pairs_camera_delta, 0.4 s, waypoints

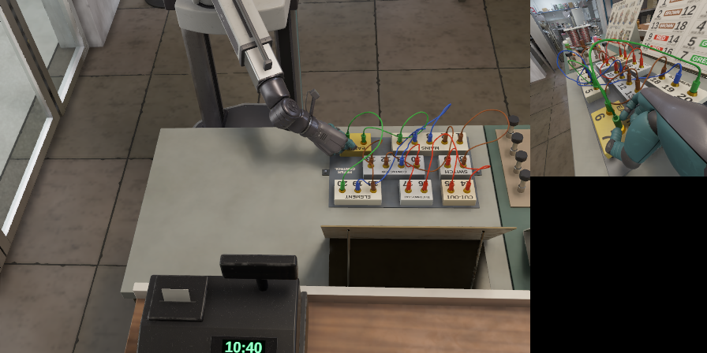R 242 -111 1964, 53 4 84, 65 62 -44, 0, tips 19 34 103, 18 65 104, 7 33 73, -8 29 68, -17 31 60. Base. Camera 1484, -9 -64 -76

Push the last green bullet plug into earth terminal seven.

position x=+5 y=-3 z=-3 rotation rx=+0.0 ry=+0.0 rz=+0.0 grip=-1 thumb thumb_x=-1 thumb_y=+1 thumb_z=+1 index index_x=+1 index_y=-7 index_z=+0 middle middle_x=-1 middle_y=+4 middle_z=+13 ring ring_x=-1 ring_y=+3 ring_z=+10 little little_x=-1 little_y=+1 little_z=+11 | base forward=+0 left=+0 turn_left=+0.0
